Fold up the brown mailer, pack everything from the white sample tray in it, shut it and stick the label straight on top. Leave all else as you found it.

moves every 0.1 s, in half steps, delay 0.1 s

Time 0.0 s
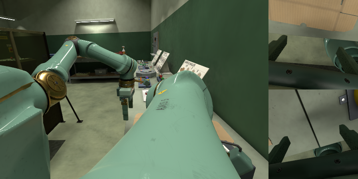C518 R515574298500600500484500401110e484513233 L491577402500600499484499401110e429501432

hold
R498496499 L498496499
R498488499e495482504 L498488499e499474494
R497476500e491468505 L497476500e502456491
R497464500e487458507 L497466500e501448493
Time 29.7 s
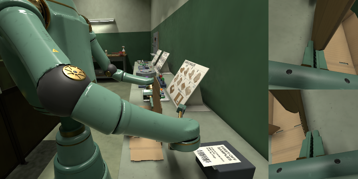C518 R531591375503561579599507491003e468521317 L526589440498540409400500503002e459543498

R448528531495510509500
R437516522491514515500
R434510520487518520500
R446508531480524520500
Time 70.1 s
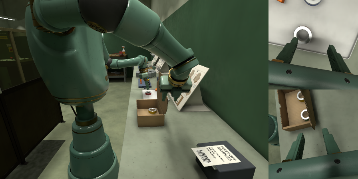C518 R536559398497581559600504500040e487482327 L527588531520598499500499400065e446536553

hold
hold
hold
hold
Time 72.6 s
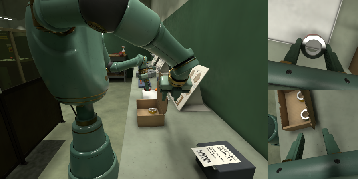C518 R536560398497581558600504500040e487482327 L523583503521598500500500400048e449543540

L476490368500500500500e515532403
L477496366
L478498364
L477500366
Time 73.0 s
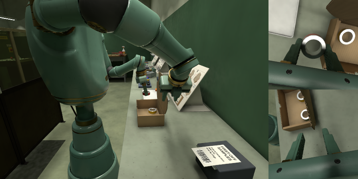C518 R536560398497581558600504500040e487482327 L518581474520598500500500400048e453550520

L479500367
L480500369e516494411
L484502374e521488420
L488510387e530484438
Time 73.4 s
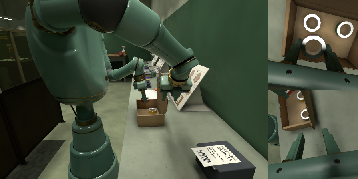C518 R536559397497581558600504500040e487482327 L514582443521598501500501400048e457550495

L494548407e540482465
L497586429e538484484
L498588463e526490500
L500568490
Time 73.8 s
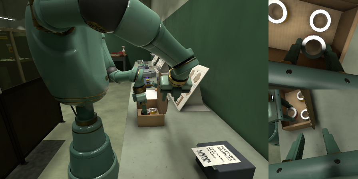C518 R536560397497581558600504500040e487482327 L513594427520598501500501400048e463547489

L500538503
hold
hold
hold
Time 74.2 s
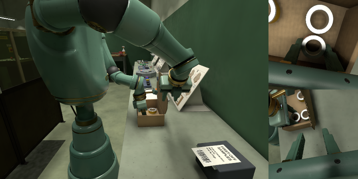C518 R536559398497581559600504500040e487482327 L513601427521598500500500400048e465546490

L499500502500500500510
L499500502500500500509
hold
hold
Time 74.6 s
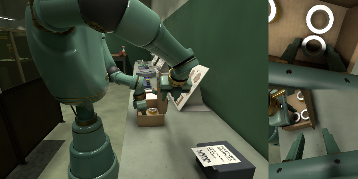C518 R536560397497581559600504500040e487482327 L513601427521598500500500400057e465546490

L500496500
L500474500
L499448504
L499420527
L499408557500500500503
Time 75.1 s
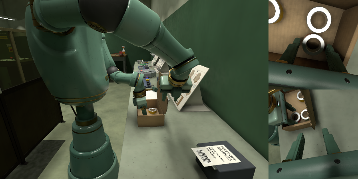C518 R536560397497581559600504500040e487482327 L513593428521598500500500400057e462547490

L504436586e474516540
L508472605e481514564
L514492619e484510579
L517496625502498501504e487506586
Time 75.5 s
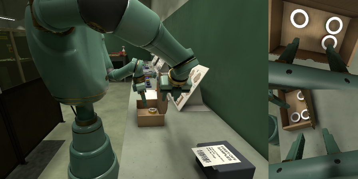C518 R536560397497581559600504500040e487482327 L514582444521598499500499400060e458550498

L522498628e490498591
L525498628e493490594
L529500626
L533500624
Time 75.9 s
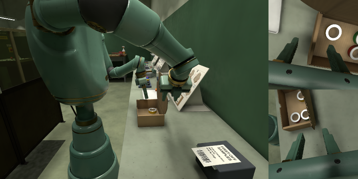C518 R536559397497581559600504500040e487482327 L518581470521598499500499400064e455550517

L541502620
L549504616503500500503
L557508612
L565510609500500500500
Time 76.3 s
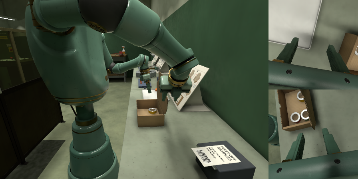C518 R536559398497581559600504500040e487482327 L528582499520598500500500400067e457543538

L571512605
L576514601
L581518598
L578516588
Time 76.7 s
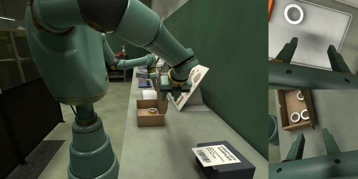C518 R536559398497581558600504500040e487482327 L544586522520598499500499400067e465536543

L550510554
L517502518
hold
hold
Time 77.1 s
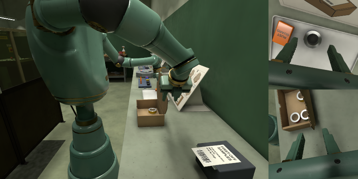C518 R537560398497581558600504500040e487482327 L553588531520598500500500400067e470534543

hold
hold
L504534498
L507564498
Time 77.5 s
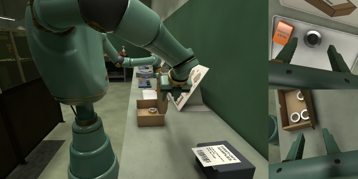C518 R536560398497581559600504500040e487482327 L553588531520598500500500400067e470534542

L504566498
L501548498
L500526500
hold
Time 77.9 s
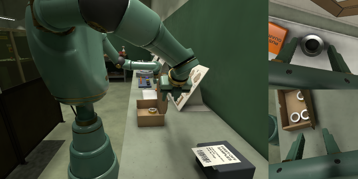C518 R536560398497581558600504500040e487482327 L554601531520598500500500400067e471536539

L498500499
L498500499500500500471
hold
hold
